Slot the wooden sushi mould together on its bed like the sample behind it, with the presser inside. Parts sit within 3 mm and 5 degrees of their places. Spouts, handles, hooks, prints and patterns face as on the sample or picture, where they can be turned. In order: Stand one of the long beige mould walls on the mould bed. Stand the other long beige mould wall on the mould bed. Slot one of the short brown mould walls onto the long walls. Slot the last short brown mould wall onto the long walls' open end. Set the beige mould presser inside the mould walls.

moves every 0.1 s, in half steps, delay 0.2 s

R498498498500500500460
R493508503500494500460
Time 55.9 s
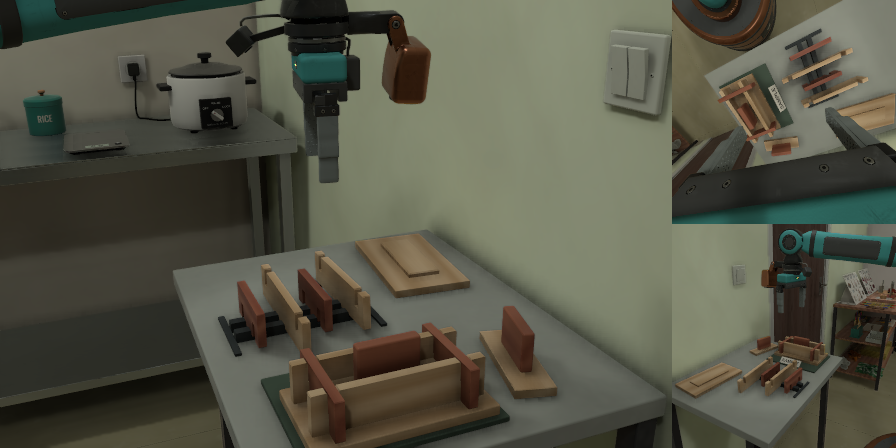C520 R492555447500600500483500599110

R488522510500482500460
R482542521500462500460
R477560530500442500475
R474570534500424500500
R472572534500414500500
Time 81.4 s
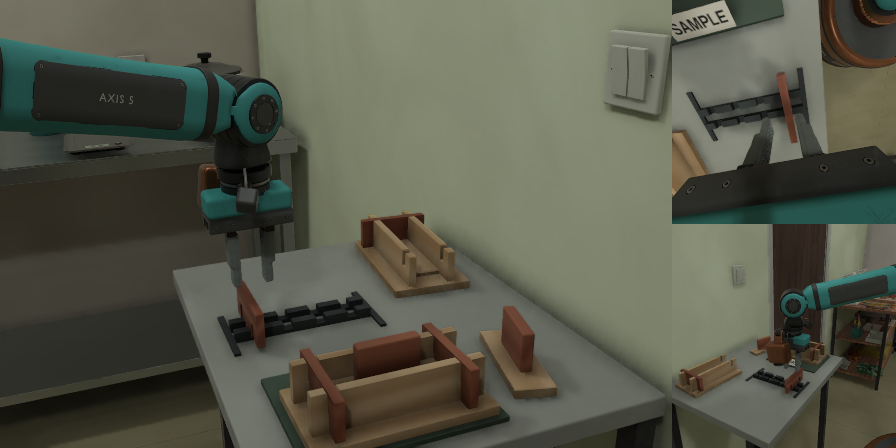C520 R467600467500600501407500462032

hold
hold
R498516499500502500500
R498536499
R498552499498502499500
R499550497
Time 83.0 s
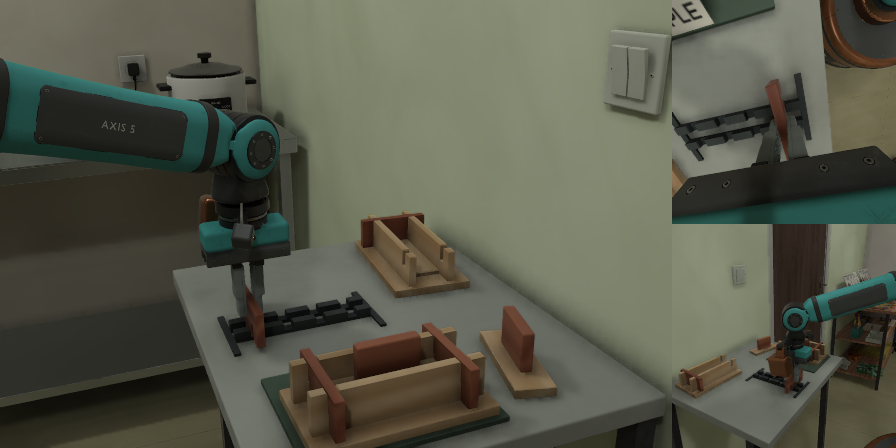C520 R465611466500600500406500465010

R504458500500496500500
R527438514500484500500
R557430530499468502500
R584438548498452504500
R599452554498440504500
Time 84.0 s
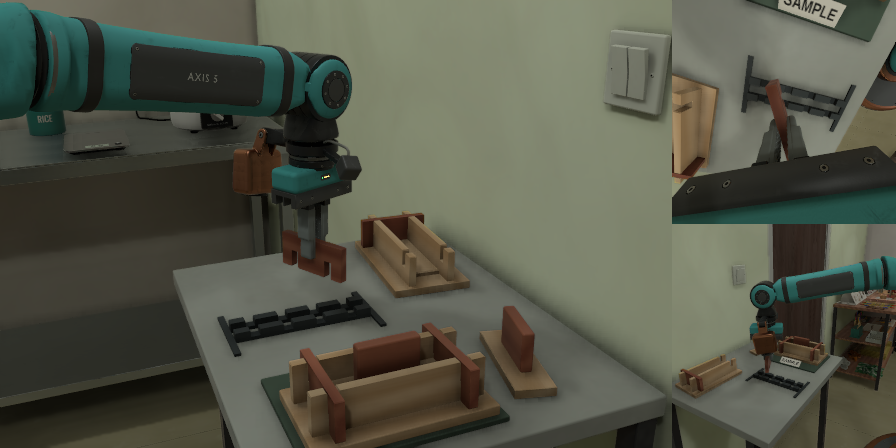C520 R489595479497600497439496421010

R599484552496422502500
R602486555496424500500
R604490557498428499500
R604498556498436498500
R599504551498444498500
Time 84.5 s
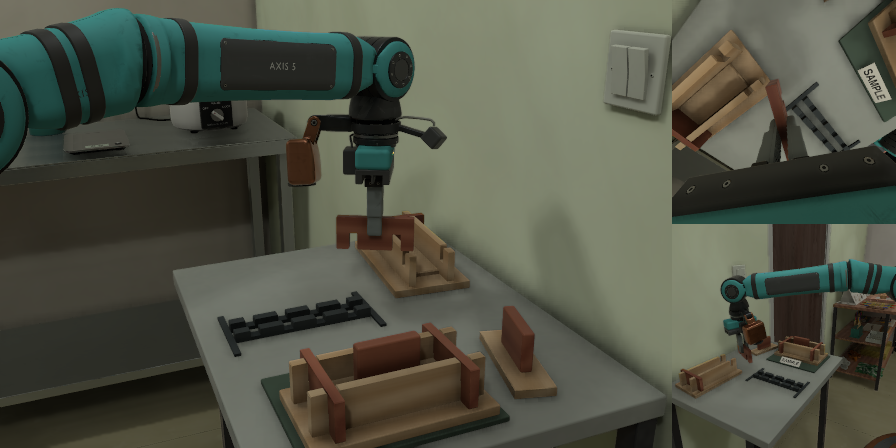C520 R512592491499600493493493400010

R573514538498462498500
R545518524498478498500
R518514510
R506504502500496500500
hold
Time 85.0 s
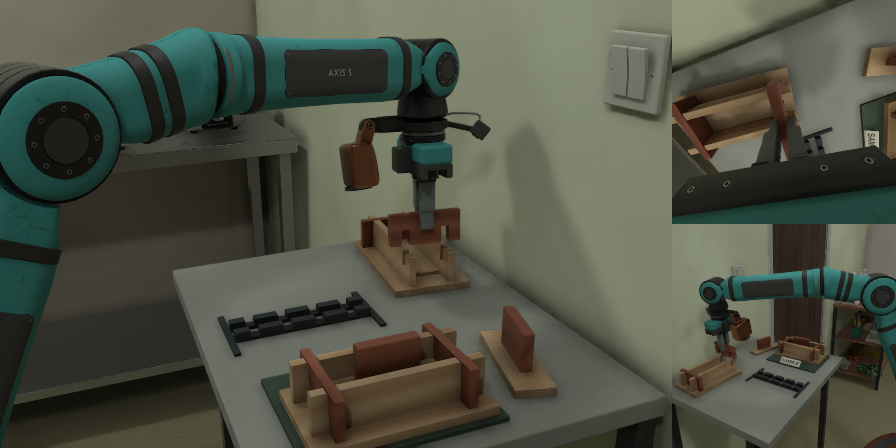C520 R529594500502600491525491404010

hold
hold
R498498499
R498502499
R498506499501500498500
R497510497
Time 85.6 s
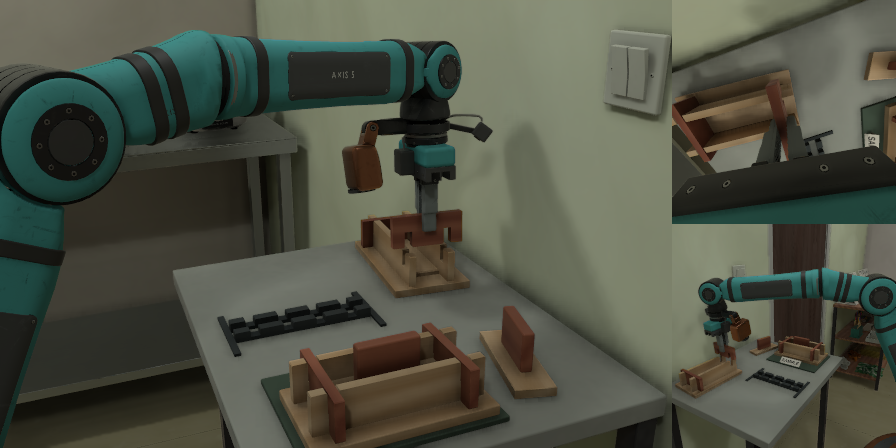C520 R530595501502600491527491404010

R497510497
R497510497
R499510498
R499510498
R499512498
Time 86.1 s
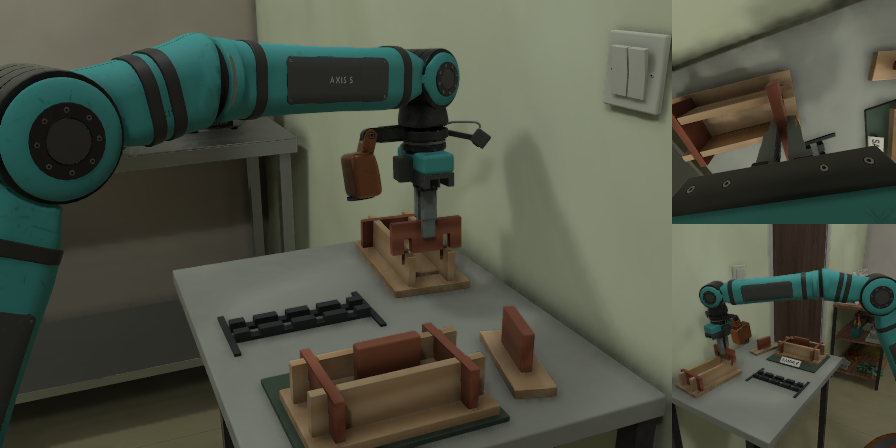C520 R529598501503600491527491404010

R499512498
R499512498
R499512498
R499510498
R499510498502500501500
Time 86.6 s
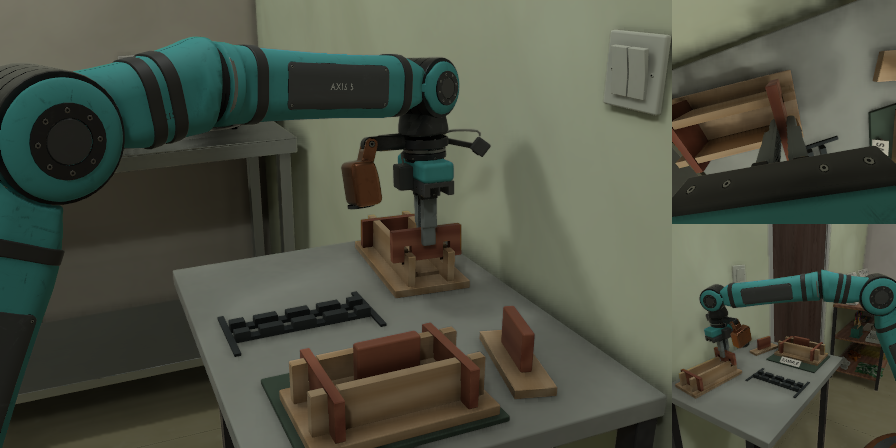C520 R529601501503600491527491404010

R499510498506500502500
R499512498510500503500
R499512498512500503500
R498512499510500503500
R498512499508500502500
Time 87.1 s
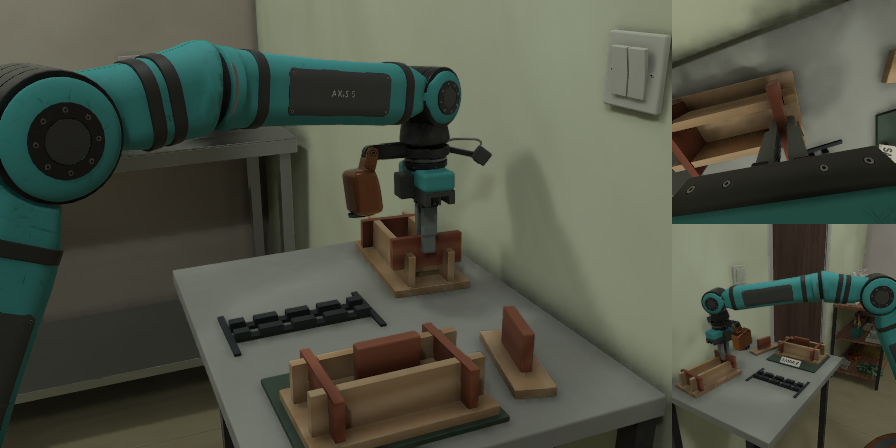C520 R529604501502600494527494404010

R499512498506500502500
R499512498
R499510498
R499510498
R499510498
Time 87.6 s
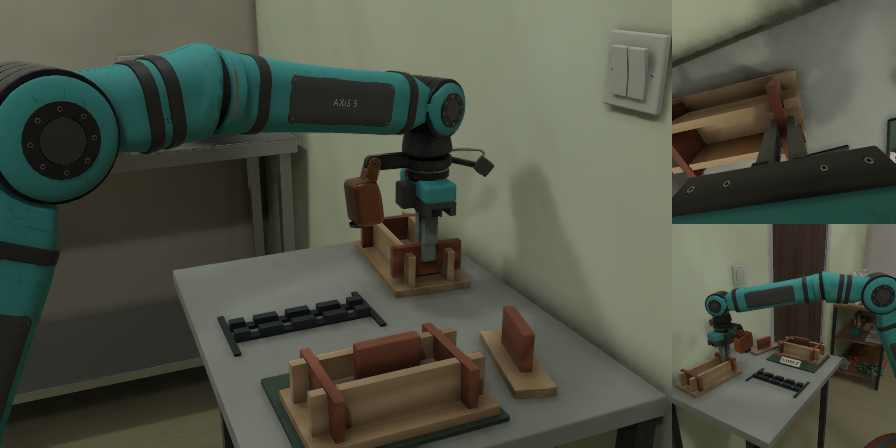C520 R529607501500600500527500404010

R499508498
hold
hold
R498500499500500500526
hold
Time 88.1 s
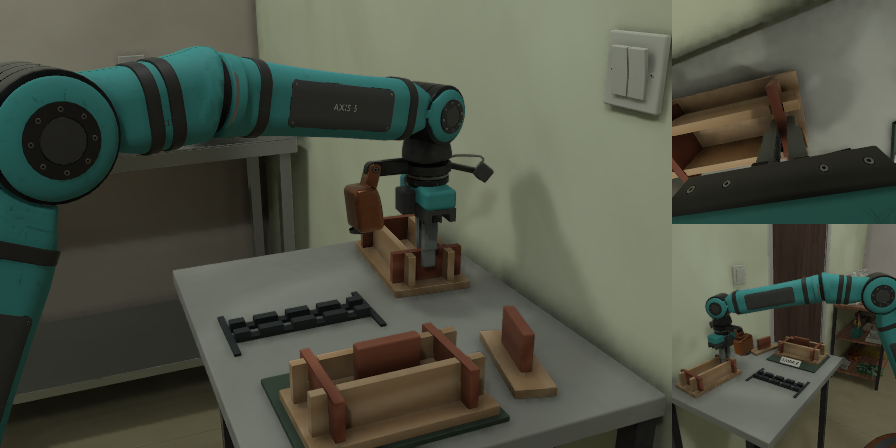C520 R529609501500600500527500404010

hold
R499496498
hold
R499480498
R499460498
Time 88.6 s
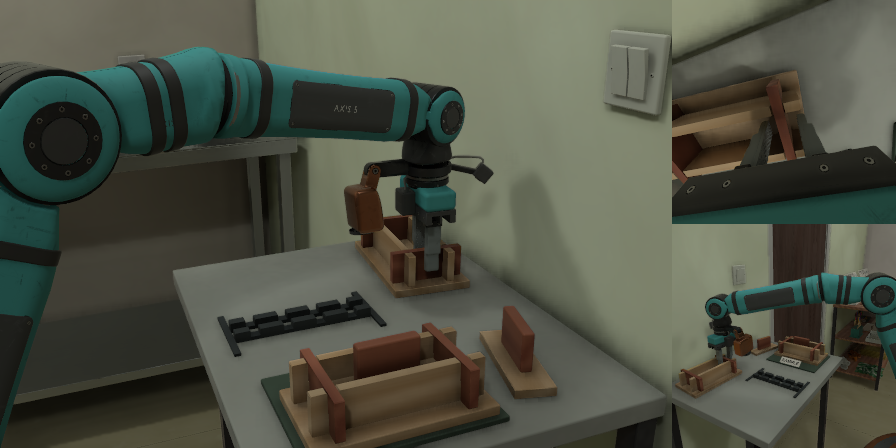C520 R529610501500600500527500404036

R499424498500506500500
R500396494500514500500
R508394469500534500500
R520414437500552500500
R529444410500568500500
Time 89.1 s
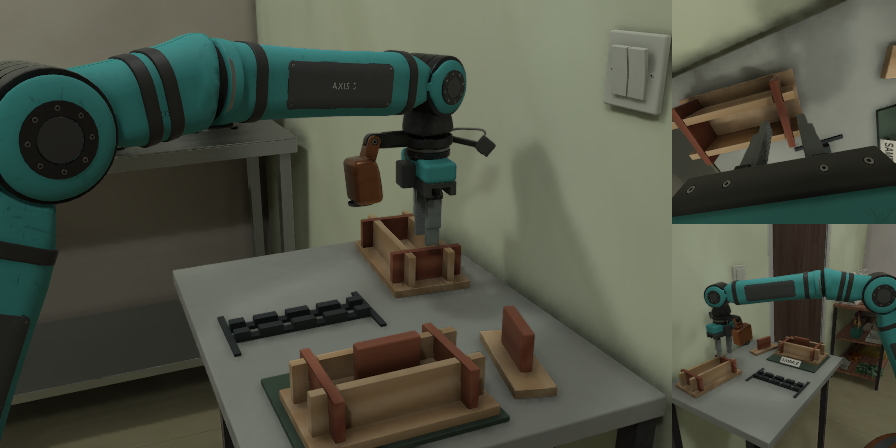C520 R529599501500600500524500403036

R532468399502576500500
R533484398500580500500
R532492401500582500500
R531496403500582498500
R531502406499582498500
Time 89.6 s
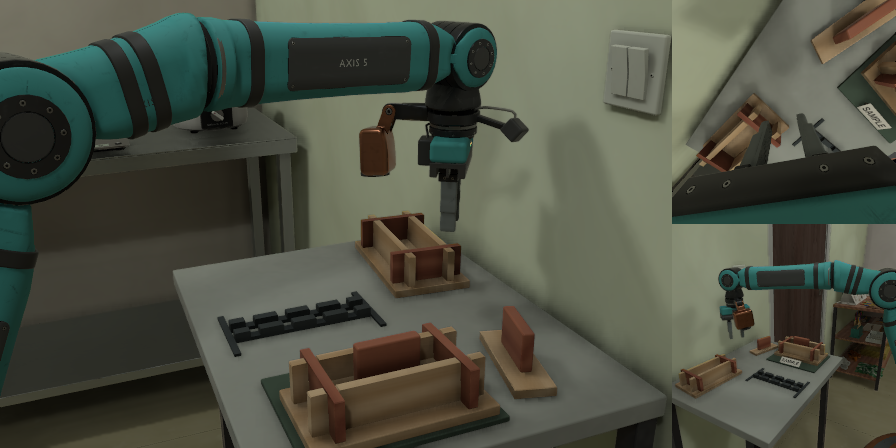C520 R536587482500600500469500405036

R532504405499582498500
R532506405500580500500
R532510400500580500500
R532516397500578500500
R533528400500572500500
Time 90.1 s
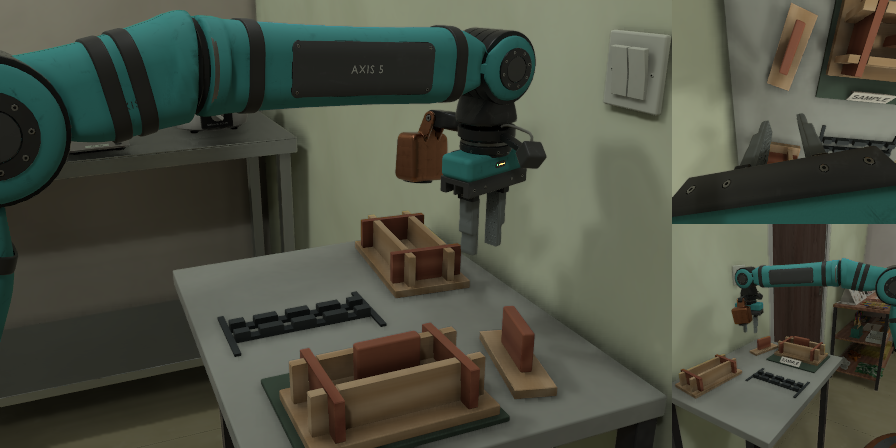C520 R544588461500600500419500441036

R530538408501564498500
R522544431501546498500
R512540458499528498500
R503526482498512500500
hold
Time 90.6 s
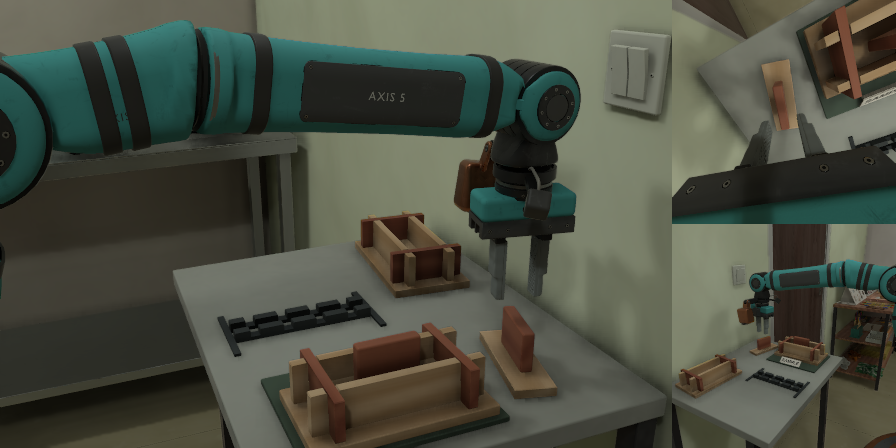C520 R550595443500600501401500484036

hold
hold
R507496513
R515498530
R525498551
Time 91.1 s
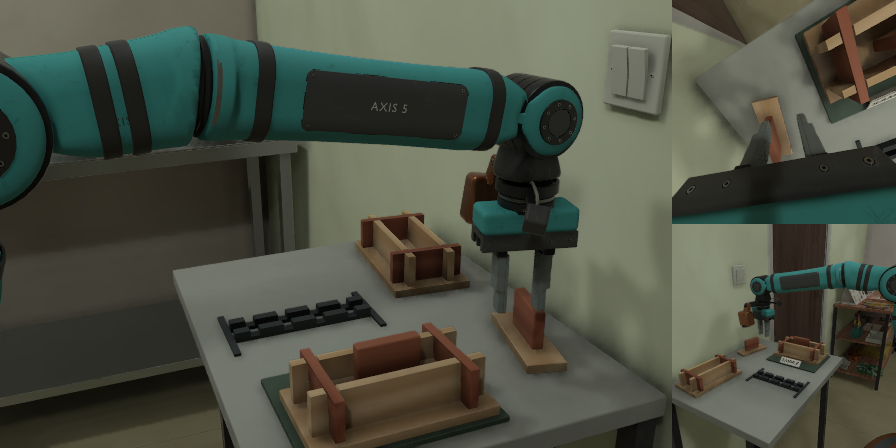C520 R550599441500600500401500489036

R530498559
R527498553502498500500
R520498540
R510498521
hold
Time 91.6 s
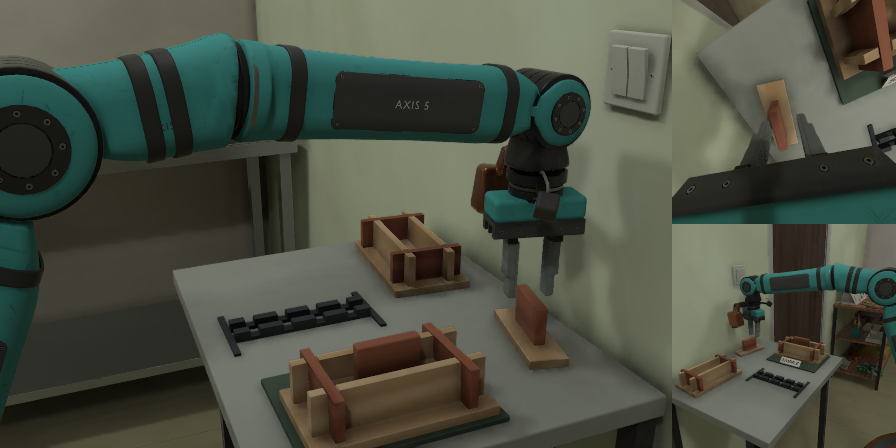C520 R556599452500600500401500489036

hold
hold
R503514508501500494500
R508530517503502490500
R508544517
R503544508
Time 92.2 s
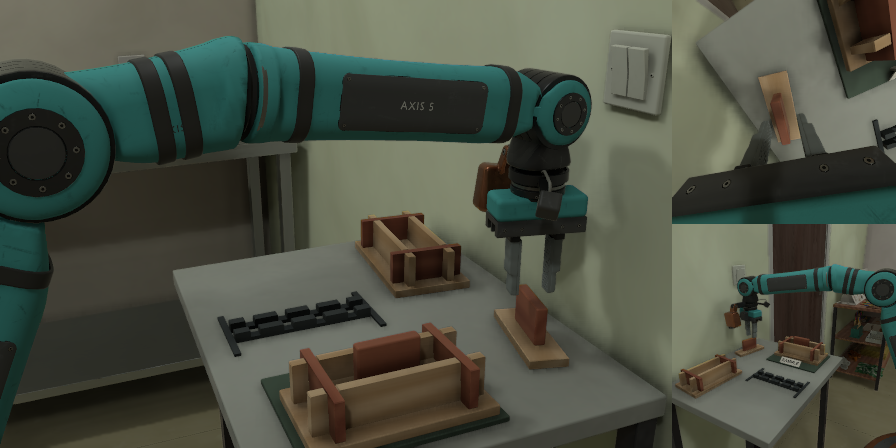C520 R558600455502600501401502489036

R500530500
hold
hold
hold
R498496498500500500464
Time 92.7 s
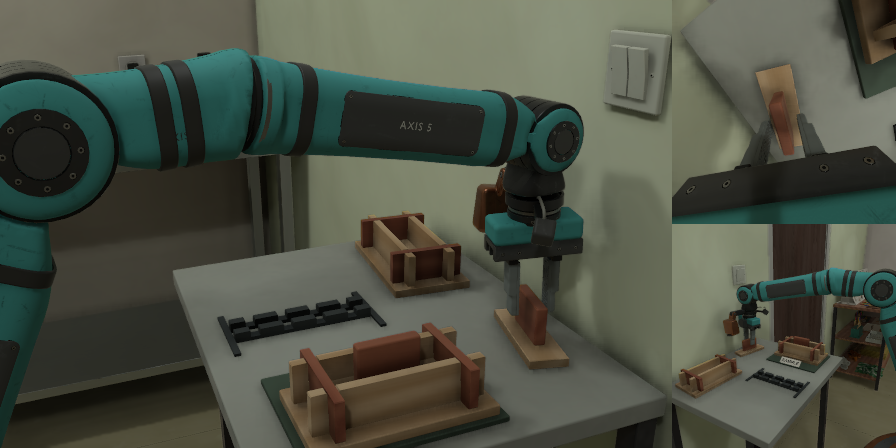C520 R558608456504600502401504489036

hold
hold
hold
R498494500
R498480502
R493458509500498500500
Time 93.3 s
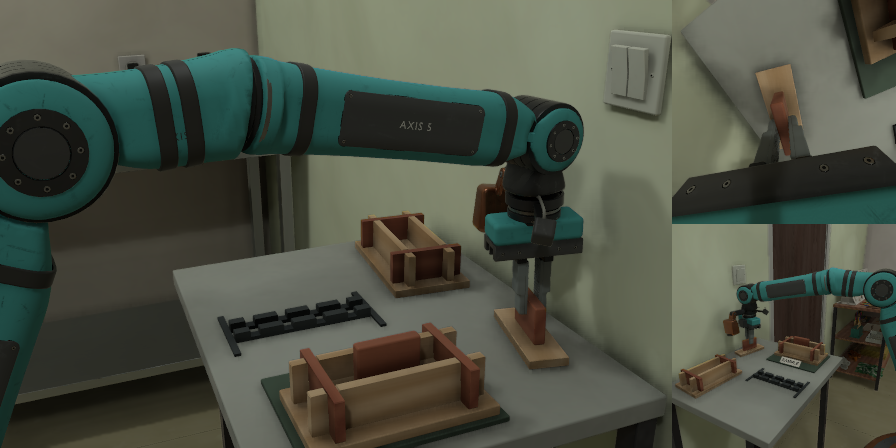C520 R558607456504600501401504489014

R481434530500496500500
R466418555500494500500
R452420583500492502500
R443432602500492502500
R435450616499490504500
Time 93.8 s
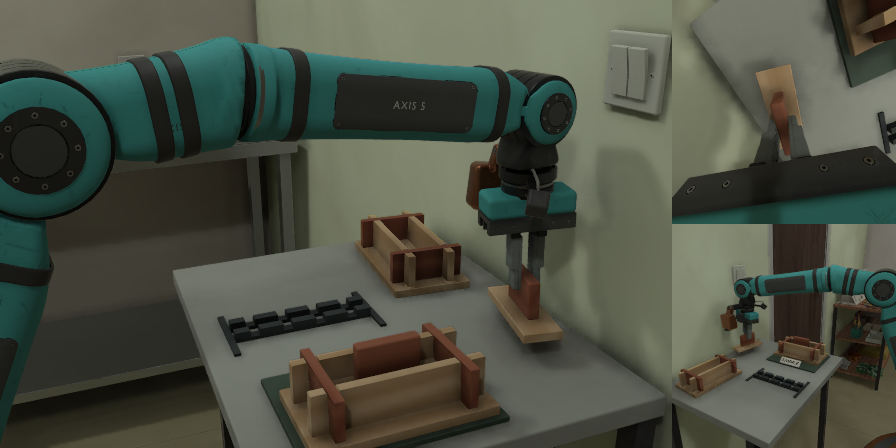C520 R556598461504600501401504487013

R430464623502490502500
R429474624501490504500
R428478625502490502500
R430482627500490502500
R430488624500492502500
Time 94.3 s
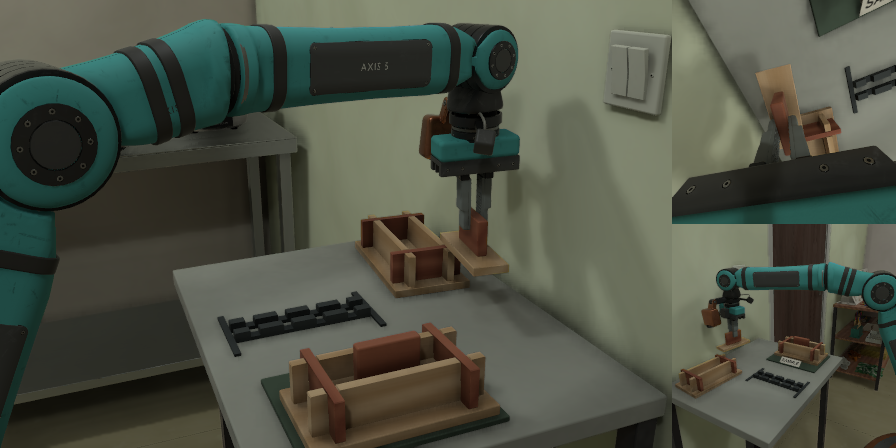C520 R544588484502600501402502481013

R434498618501492502500
R439506605501494502500
R456514575
R473520545
R487514517
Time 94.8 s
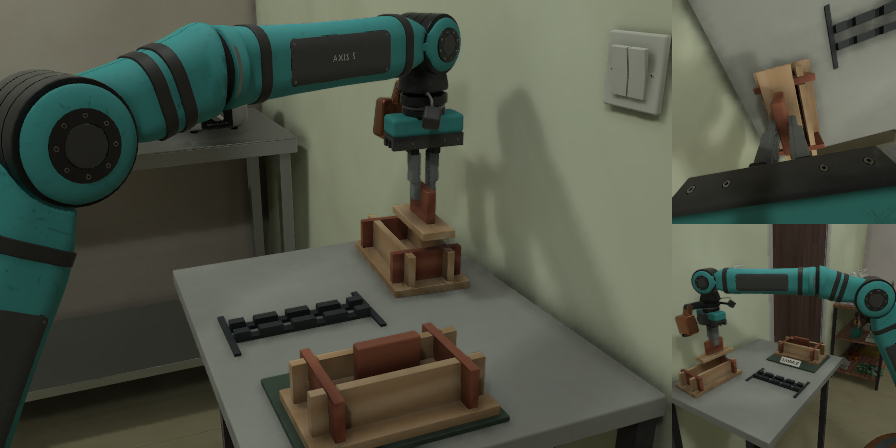C520 R529586511501600501403501475013

hold
hold
hold
R499508498
R499518498
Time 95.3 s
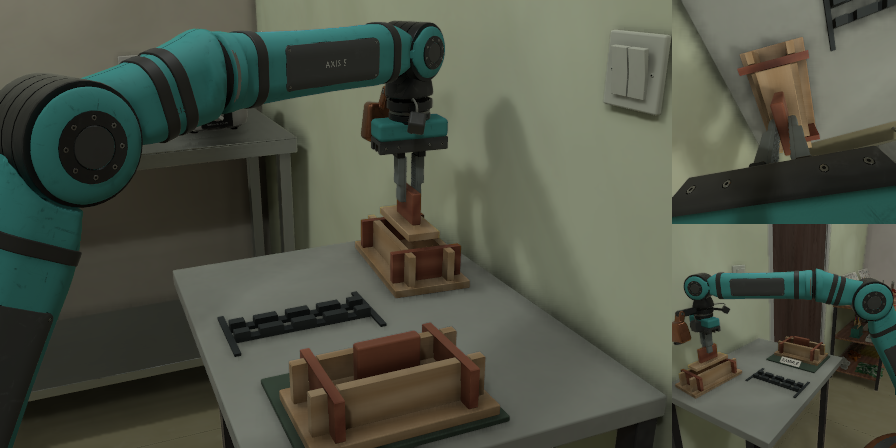C520 R524589519500600501404500474013

R499528498
R498532499
R498540499
R498544499
R499540498
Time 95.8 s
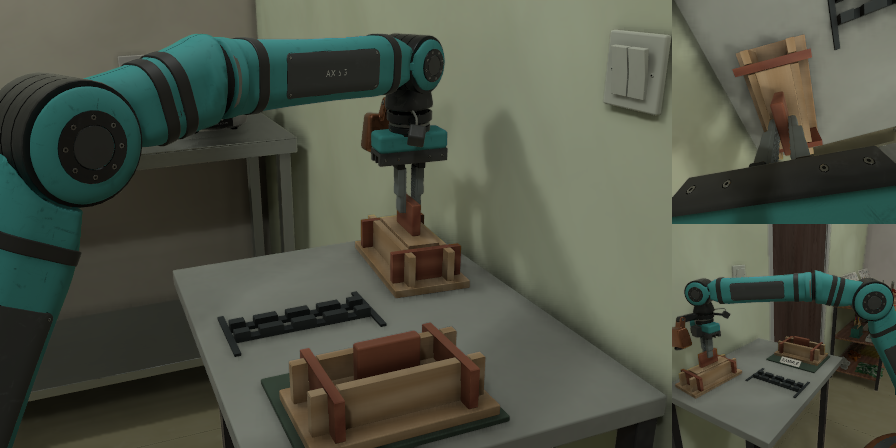C520 R524595519500600501404500474013

R499530498
R499516498
hold
hold
R499498498500500500536
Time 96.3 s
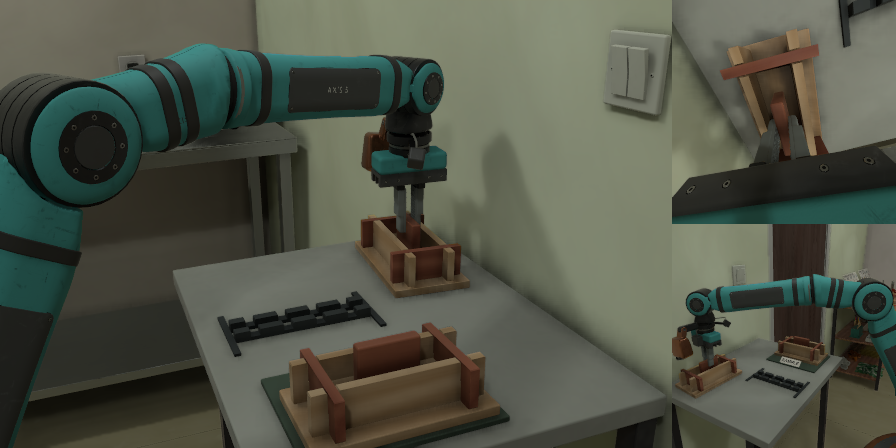C520 R524602519500600501404500474013

hold
hold
hold
R499494498
R498480499
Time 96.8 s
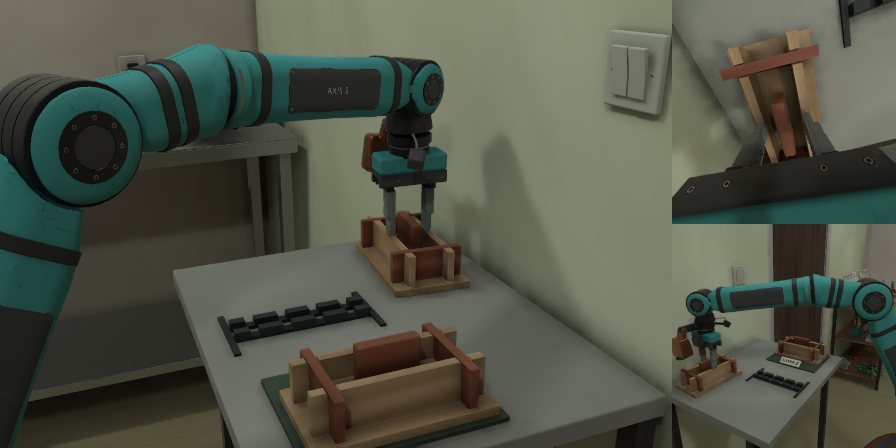C520 R524603519500600501404500474049

R499460498
R495428495
R489404489
R479394478
R473400470
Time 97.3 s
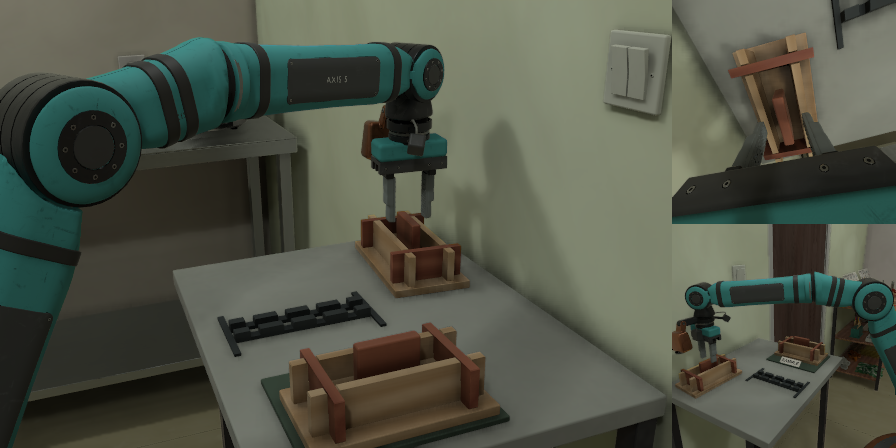C520 R524595519500600501404500474049

R473424470
R479450478
R489474489
R493488494
hold
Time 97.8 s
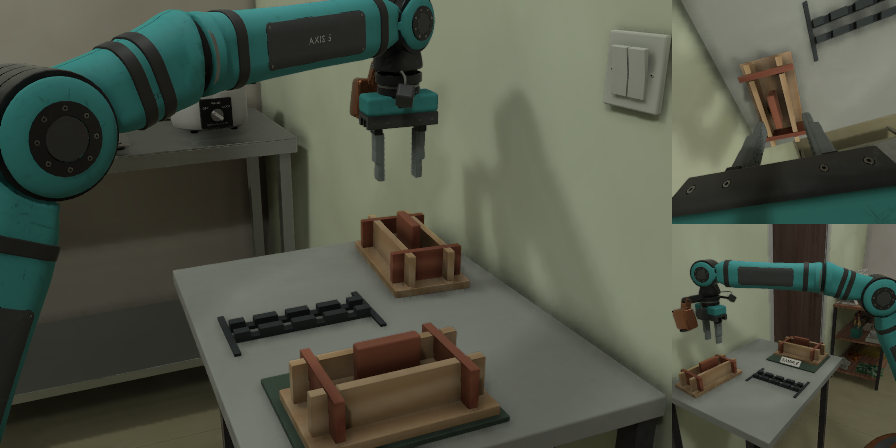C520 R519578514500600501404501474049

hold
hold
hold
hold
hold
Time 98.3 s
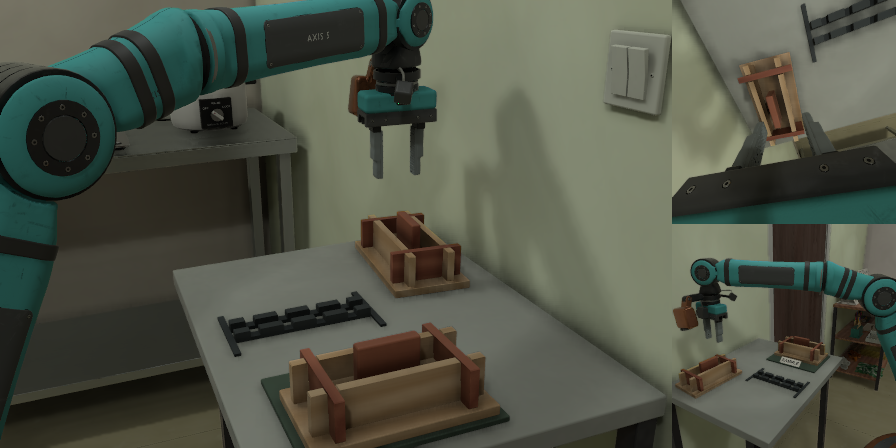C520 R519577514500600501404500474049

hold
hold
hold
hold
hold
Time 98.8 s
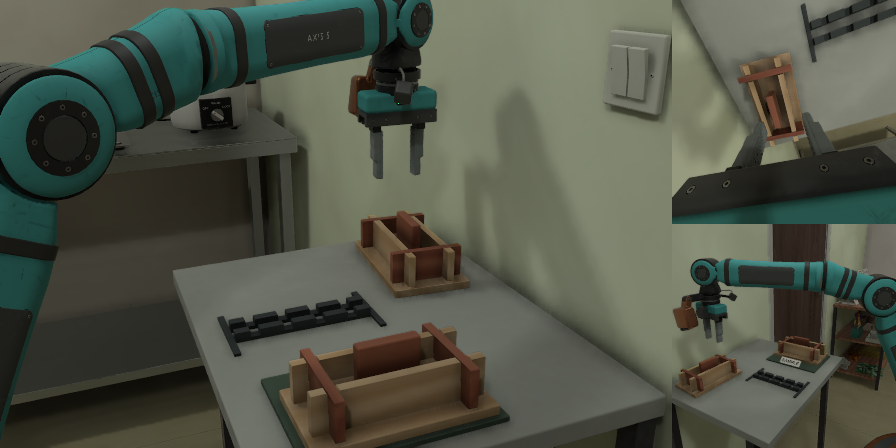C520 R519578514500600501404500474049

done
